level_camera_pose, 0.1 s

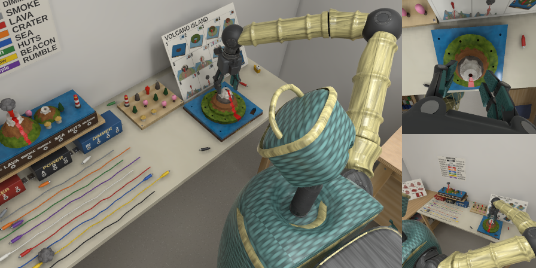R 168 1049 1159, -1 100 -1, 93 1 37, 60. Base. Camera 1204, 5 76 65, 100 -6 0
R542762540499600499593501537060 B500500500

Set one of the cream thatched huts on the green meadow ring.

R535759538499600498593501536060
